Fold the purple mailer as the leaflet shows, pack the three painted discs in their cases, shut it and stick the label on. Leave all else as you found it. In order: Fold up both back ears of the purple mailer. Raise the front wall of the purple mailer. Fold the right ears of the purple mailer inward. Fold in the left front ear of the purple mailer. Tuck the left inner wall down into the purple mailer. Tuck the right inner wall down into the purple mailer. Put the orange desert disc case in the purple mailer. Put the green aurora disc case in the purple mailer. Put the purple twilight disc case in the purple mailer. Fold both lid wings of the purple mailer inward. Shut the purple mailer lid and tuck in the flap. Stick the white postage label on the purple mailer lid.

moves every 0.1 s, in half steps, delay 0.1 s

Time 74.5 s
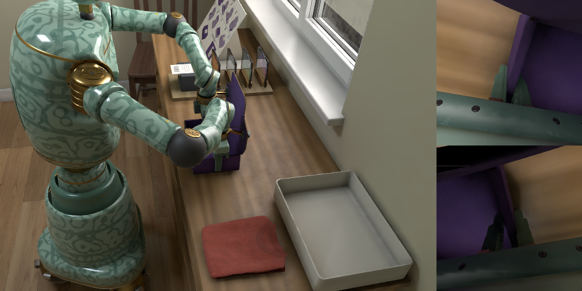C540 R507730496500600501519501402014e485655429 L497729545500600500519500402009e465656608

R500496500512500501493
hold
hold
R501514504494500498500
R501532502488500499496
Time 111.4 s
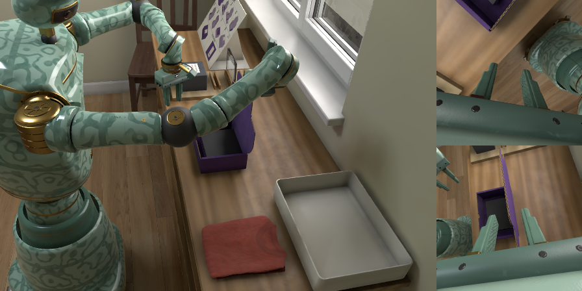C540 R532659505485574565598500522038e481640432 L468698543500600500424500435038e434643608

hold
hold
hold
hold
R498510508 L529510502497514497500
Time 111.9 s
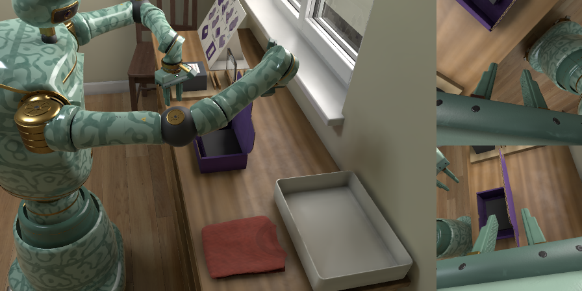C540 R531659506485575565598500522038e481640432 L468698543500600499424500435038e434643608

R496522513500502500500 L562520503491528495500
R498528516 L572526504491534495500
R498526516 L572524502491534495500
R496524515501502498500 L570524501490534493500
R495526517501502498496 L568528503490534493500
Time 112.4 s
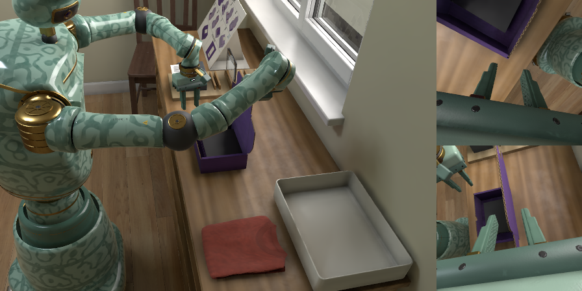C540 R531665510486574565598500521038e481643433 L485704544502600491410498457038e436652605

R493538531 L558540502490534493500
R492548543499500502494 L542552499491532493500
R493536531 L523550500495520496500
R496516513500500500497 L506538500
R497502503 L499520498
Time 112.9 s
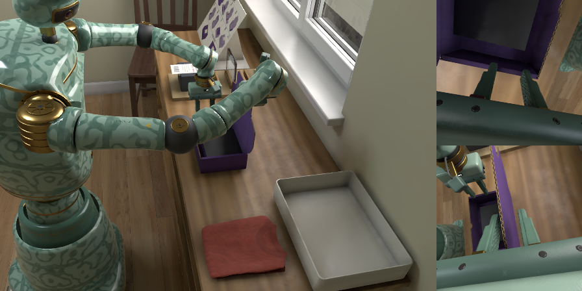C540 R529675517486575565598500520026e481649436 L496716545502599483402499481038e438663600

L496512499501500498500
hold
R500500500500500500494
hold
R500498500500500500494
